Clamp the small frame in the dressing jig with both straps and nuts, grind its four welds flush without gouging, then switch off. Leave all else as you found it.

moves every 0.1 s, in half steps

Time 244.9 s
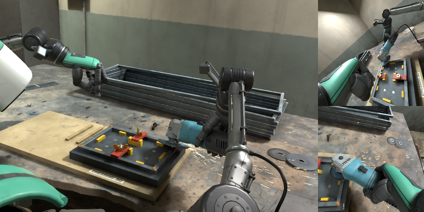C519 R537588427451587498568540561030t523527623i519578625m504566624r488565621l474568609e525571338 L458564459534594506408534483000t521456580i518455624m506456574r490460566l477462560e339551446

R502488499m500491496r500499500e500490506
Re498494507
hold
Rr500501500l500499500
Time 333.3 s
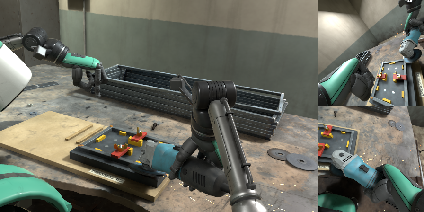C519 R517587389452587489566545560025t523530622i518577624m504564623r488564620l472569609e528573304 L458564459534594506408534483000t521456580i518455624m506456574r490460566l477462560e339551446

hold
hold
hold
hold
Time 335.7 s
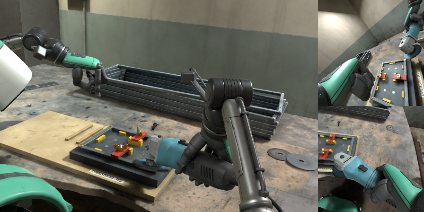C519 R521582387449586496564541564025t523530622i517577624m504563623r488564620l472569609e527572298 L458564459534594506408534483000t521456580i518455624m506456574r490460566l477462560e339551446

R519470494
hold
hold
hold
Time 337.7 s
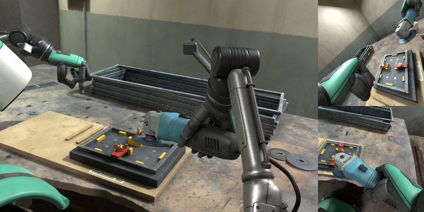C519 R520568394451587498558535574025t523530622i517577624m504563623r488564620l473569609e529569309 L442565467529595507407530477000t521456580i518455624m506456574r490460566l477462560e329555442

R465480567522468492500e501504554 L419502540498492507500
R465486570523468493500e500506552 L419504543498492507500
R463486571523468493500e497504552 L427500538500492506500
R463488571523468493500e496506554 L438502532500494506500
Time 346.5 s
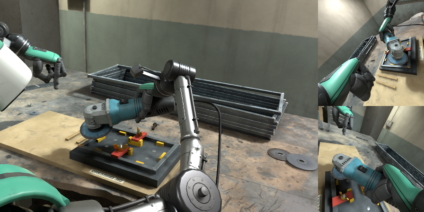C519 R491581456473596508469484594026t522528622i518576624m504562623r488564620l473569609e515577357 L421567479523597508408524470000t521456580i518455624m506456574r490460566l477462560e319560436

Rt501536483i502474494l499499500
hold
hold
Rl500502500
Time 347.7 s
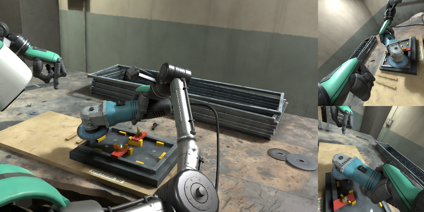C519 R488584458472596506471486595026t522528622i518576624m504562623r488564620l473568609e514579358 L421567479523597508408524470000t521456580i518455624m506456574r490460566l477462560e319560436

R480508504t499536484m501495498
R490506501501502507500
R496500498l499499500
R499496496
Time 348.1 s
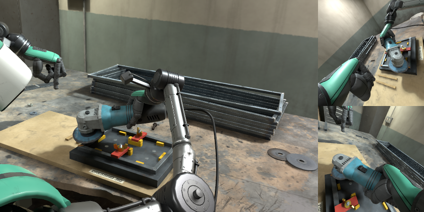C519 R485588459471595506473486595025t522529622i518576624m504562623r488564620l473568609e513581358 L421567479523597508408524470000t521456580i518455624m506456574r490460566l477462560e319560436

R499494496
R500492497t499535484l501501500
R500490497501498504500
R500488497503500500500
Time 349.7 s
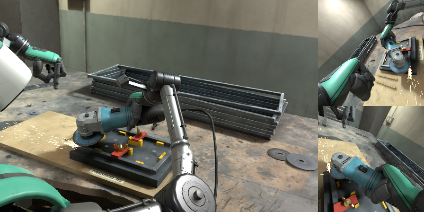C519 R485589459476597507472486595025t522528622i519575624m504562623r488564620l474568609e514581358 L421567479523597508408524470000t521456580i518455624m506456574r490460566l477462560e319560436

hold
hold
hold
hold
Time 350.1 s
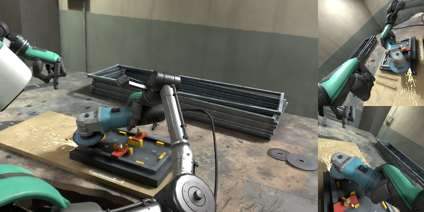C519 R485590459476597507472486595025t522528622i519575624m504562623r488564620l474568609e514581358 L421567479523597508408524470000t521456580i518455624m506456574r490460566l477462560e319560436

hold
hold
hold
R502490496
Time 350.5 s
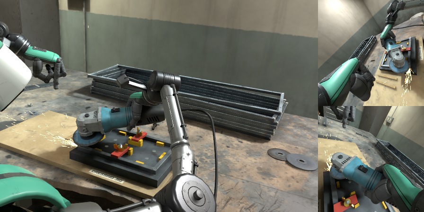C519 R485590459476597507472486595025t522528622i519575624m504562623r488564620l474568609e514581358 L421567479523597508408524470000t521456580i518455624m506456574r490460566l477462560e319560436

R505490496
R506490498
R507490499
R506490500
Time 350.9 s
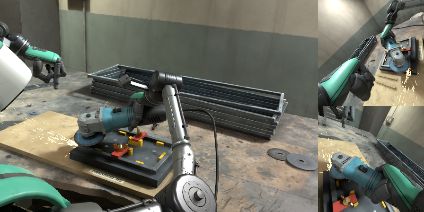C519 R486590459476597507472486595025t522528622i519575624m504562623r488564620l474568609e514581358 L421567479523597508408524470000t521456580i518455624m506456574r490460566l477462560e319560436

R506490500
R503494500t501535484m500494497l499499500
R501494502
R500492500
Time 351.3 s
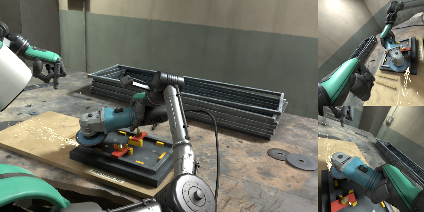C519 R487590459476597507472486595025t522528622i519575624m504562623r488564620l473568609e514581358 L421567479523597508408524470000t521456580i518455624m506456574r490460566l477462560e319560436

R499490498503500497500l501500500
hold
R499490498503500497500
R500492497
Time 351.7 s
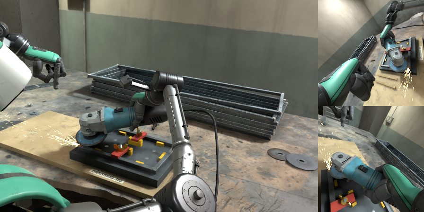C519 R487590459477597507472486595025t522528622i519575624m504562623r488564620l473568609e514581358 L421567479523597508408524470000t521456580i518455624m506456574r490460566l477462560e319560436

R500492497503500497500
hold
hold
R497490497
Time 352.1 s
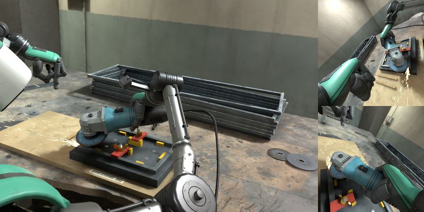C519 R487590459478597508472486595025t522529622i519575624m504562623r488564620l473568609e514581358 L421567479523597508408524470000t521456580i518455624m506456574r490460566l477462560e319560436

hold
R495492497
R493492495
R492492494
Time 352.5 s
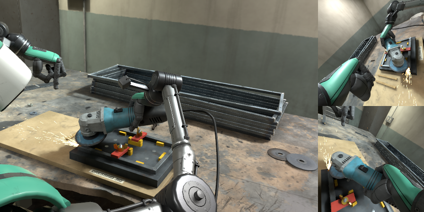C519 R487590459478597508472486595025t522529622i519575624m504562623r488564620l473568609e514581358 L421567479523597508408524470000t521456580i518455624m506456574r490460566l477462560e319560436

R492490494
hold
R496492495
hold
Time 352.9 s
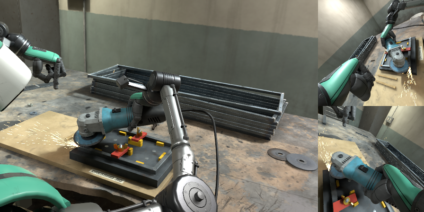C519 R486590458478597508472486595025t522529622i519575624m504562623r488564620l473568609e514581357 L421567479523597508408524470000t521456580i518455624m506456574r490460566l477462560e319560436

hold
hold
hold
hold
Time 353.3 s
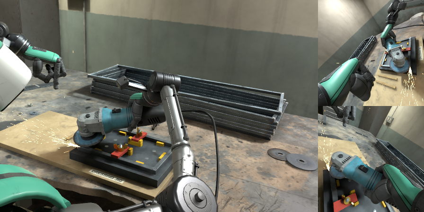C519 R486590458478597508472486595025t522529622i519575624m504562623r488564620l473568609e514581357 L421567479523597508408524470000t521456580i518455624m506456574r490460566l477462560e319560436

hold
hold
hold
hold
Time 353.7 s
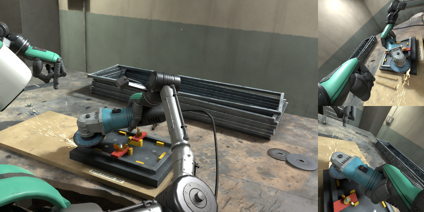C519 R486590458478597507472487595025t521528622i519575624m504562623r488564620l473568609e514581357 L421567479523597508408524470000t521456580i518455624m506456574r490460566l477462560e319560436

hold
R500490500
R504488502
R507488502501502502500
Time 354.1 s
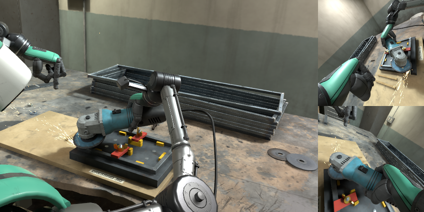C519 R486590458479597507471487595025t521528622i519574624m504562623r488564620l473569609e514581357 L421567479523597508408524470000t521456580i518455624m506456574r490460566l477462560e319560436

R507490502503502503500
R505490503
R505488503
R504490502
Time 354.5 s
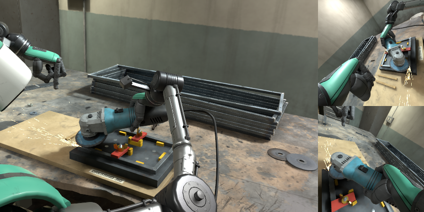C519 R487590459478597507472486595025t522528622i519575624m504562623r488564620l474568609e514581358 L421567479523597508408524470000t521456580i518455624m506456574r490460566l477462560e319560436

R503490500
hold
hold
hold
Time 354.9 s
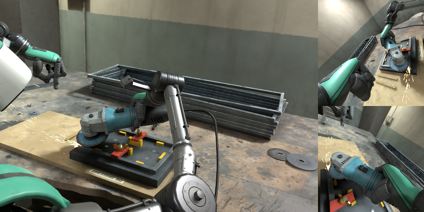C519 R488590459478597508472486595025t522528622i519575624m504562623r488564620l474568609e514581358 L421567479523597508408524470000t521456580i518455624m506456574r490460566l477462560e319560436

Rt502536484l501499500
hold
hold
hold
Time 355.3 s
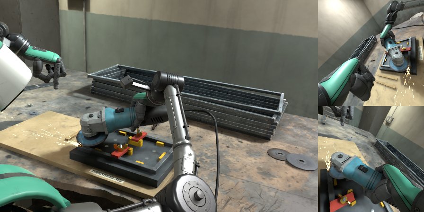C519 R488590459478597508472486595025t522528622i519575624m504562623r488564620l474568609e514581358 L421567479523597508408524470000t521456580i518455624m506456574r490460566l477462560e319560436

hold
hold
R497490497
R495490494
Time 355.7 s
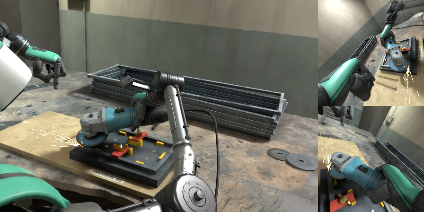C519 R488590459478597508472486595025t522528622i519575624m504562623r488564620l474568609e514581358 L421567479523597508408524470000t521456580i518455624m506456574r490460566l477462560e319560436

R494490492
R494490492
R493490495e503494497
R495490497e503494497
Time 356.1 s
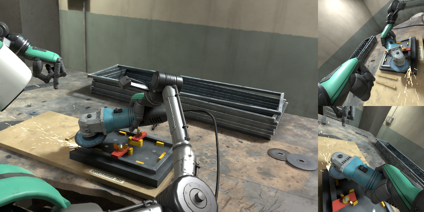C519 R487590458478597508472486595025t522528622i519575624m504562623r488564620l474568609e514581357 L421567479523597508408524470000t521456580i518455624m506456574r490460566l477462560e319560436

R496490495e502496499
Re502500499
Rl499500500
hold
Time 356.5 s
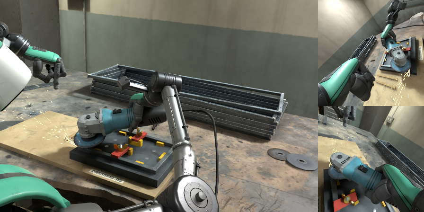C519 R486590458478597508472486595025t522528622i519574624m504561623r488564620l474568609e515581357 L421567479523597508408524470000t521456580i518455624m506456574r490460566l477462560e319560436

hold
hold
hold
hold
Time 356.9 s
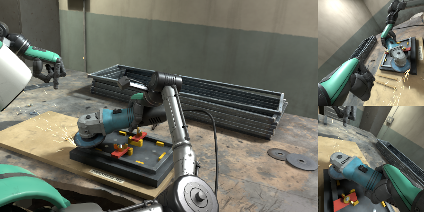C519 R486590458478597508472486595025t522528622i519574624m504561623r488564620l473569609e515581357 L421567479523597508408524470000t521456580i518455624m506456574r490460566l477462560e319560436

hold
hold
hold
hold
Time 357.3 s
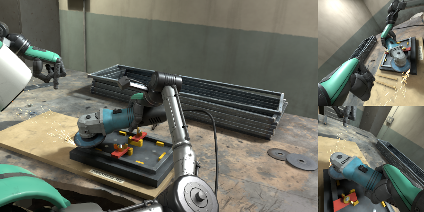C519 R486590458478597508472486595025t522528622i519574624m504561623r488564620l473569609e515581357 L421567479523597508408524470000t521456580i518455624m506456574r490460566l477462560e319560436

R500490500
R501490502
R501490504
R501490504
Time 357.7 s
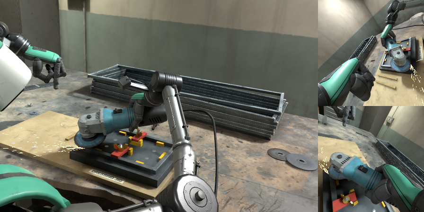C519 R487590458478597507472486595025t522528622i519574624m504561623r488564620l473569609e514581357 L421567479523597508408524470000t521456580i518455624m506456574r490460566l477462560e319560436

R503490503
R503490503t503536484i500481495m500499500l501498500
R501484502501500502500t498535484i502478494l500498500
R502484499
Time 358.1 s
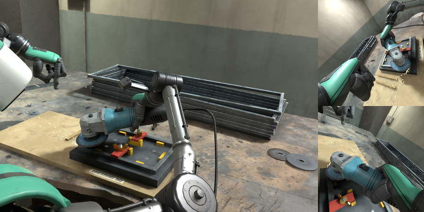C519 R488590460480598508472486595022t523528622i519572624m504559622r488564620l473569609e514580358 L421567479523597508408524470000t521456580i518455624m506456574r490460566l477462560e319560436

hold
hold
R500486497501500504500
Rm500498499
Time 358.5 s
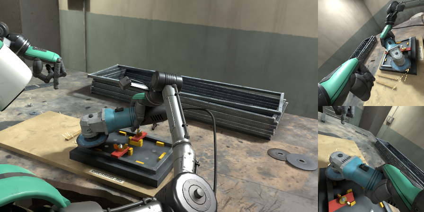C519 R488590460480598508472486595022t522528622i520571624m504559622r488564620l472569609e514580358 L421567479523597508408524470000t521456580i518455624m506456574r490460566l477462560e319560436

hold
hold
hold
hold
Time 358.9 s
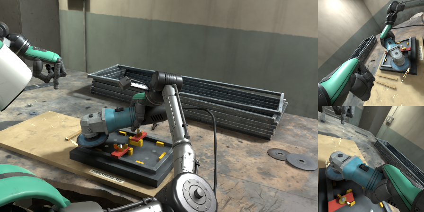C519 R488590460480598508472486595022t522528622i520571624m504558622r488564620l472569609e514580358 L421567479523597508408524470000t521456580i518455624m506456574r490460566l477462560e319560436

hold
hold
hold
hold
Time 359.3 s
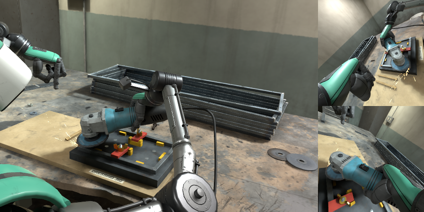C519 R488590460480598508472486595022t522528622i520571624m504558622r488564620l472569609e514580358 L421567479523597508408524470000t521456580i518455624m506456574r490460566l477462560e319560436

R496488495
hold
R495486494
R494486492
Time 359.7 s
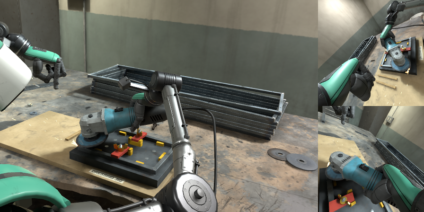C519 R487590460480598508472486595022t522528622i520571624m504558622r488564620l472569609e514580358 L421567479523597508408524470000t521456580i518455624m506456574r490460566l477462560e319560436

R494486492t500535484l502499500
R494488492
R495488494
hold
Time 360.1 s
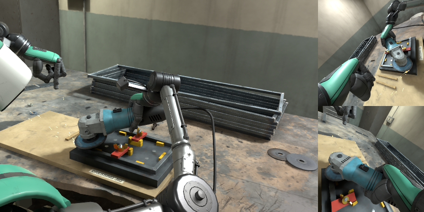C519 R486590458481598508472486595022t521527622i520570624m504558621r488564620l474569609e514581357 L421567479523597508408524470000t521456580i518455624m506456574r490460566l477462560e319560436

R496486498i500481495l500499500
hold
hold
hold
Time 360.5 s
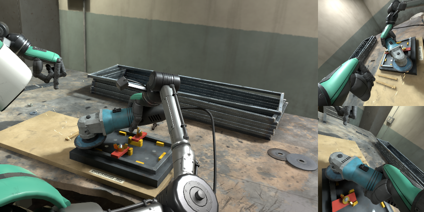C519 R486590459480598508471486595022t522527622i519571624m504558621r488564620l473569609e514580357 L421567479523597508408524470000t521456580i518455624m506456574r490460566l477462560e319560436

hold
hold
hold
hold
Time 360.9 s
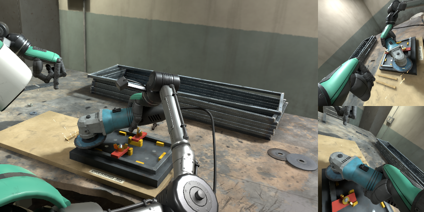C519 R486590459480598508472486595022t522527622i519571624m504558621r488564620l473570609e514581357 L421567479523597508408524470000t521456580i518455624m506456574r490460566l477462560e319560436

hold
Rt502536484
hold
hold
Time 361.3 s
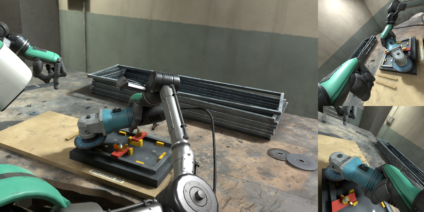C519 R486590459481598508472486595022t522527622i519571624m504558621r488564620l473570609e514581357 L421567479523597508408524470000t521456580i518455624m506456574r490460566l477462560e319560436

hold
hold
hold
R499484496
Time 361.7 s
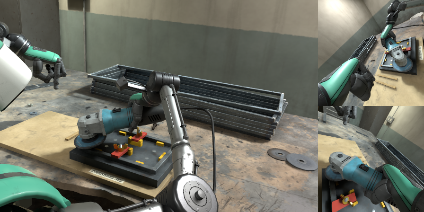C519 R486590459481598508471487595022t522527622i520571624m504558621r488564620l473570609e514580357 L421567479523597508408524470000t521456580i518455624m506456574r490460566l477462560e319560436

R499472496
R502458496
R509448492t498536484i501479494l499499500
R517448489
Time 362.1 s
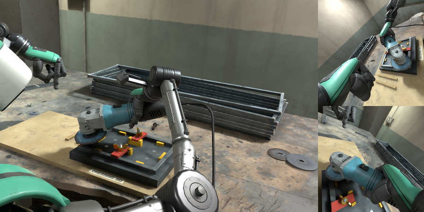C519 R487586458481598509472486595022t522528622i519571624m504558621r488564620l473570609e514578358 L421567479523597508408524470000t521456580i518455624m506456574r490460566l477462560e319560436

R522450486
R522454486i501479495l501498500
R515466490
hold
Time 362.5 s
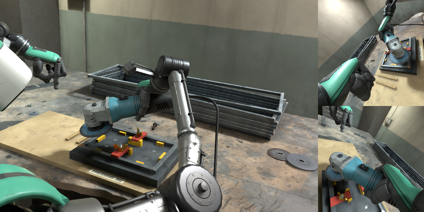C519 R491579456481598509472486595022t521528622i520571624m504558621r488564620l472569609e515575357 L421567479523597508408524470000t521456580i518455624m506456574r490460566l477462560e319560436

hold
hold
R499486496498498507500
hold
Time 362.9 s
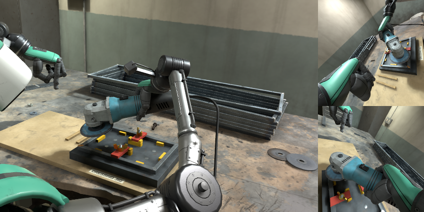C519 R491579456480598508472486595022t521528622i520571624m504558621r488564620l472569609e515575357 L421567479523597508408524470000t521456580i518455624m506456574r490460566l477462560e319560436

R499486496499498508500
hold
hold
hold
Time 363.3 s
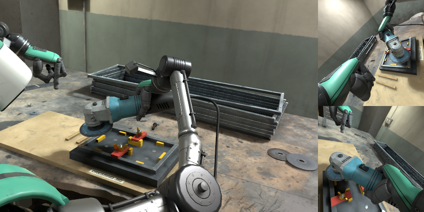C519 R491580456479597508472486595022t521528622i520571624m504558621r488564620l472569609e515575357 L421567479523597508408524470000t521456580i518455624m506456574r490460566l477462560e319560436

Rt500536484l501498500
hold
R498486494
hold
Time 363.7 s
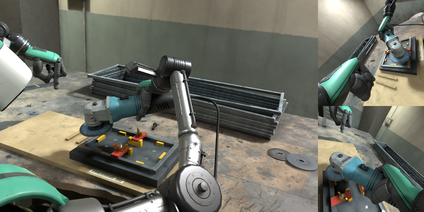C519 R491580456479597508472486595022t522528622i520571624m504558621r488564620l473569609e515575357 L421567479523597508408524470000t521456580i518455624m506456574r490460566l477462560e319560436

hold
hold
hold
hold
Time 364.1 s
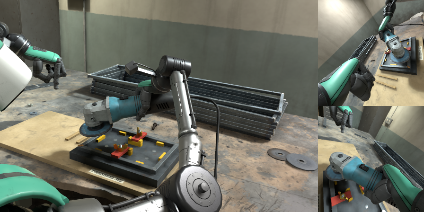C519 R491580456479597508472486595022t522528622i520571624m504558621r488564620l473569609e515576357 L421567479523597508408524470000t521456580i518455624m506456574r490460566l477462560e319560436

hold
hold
hold
hold
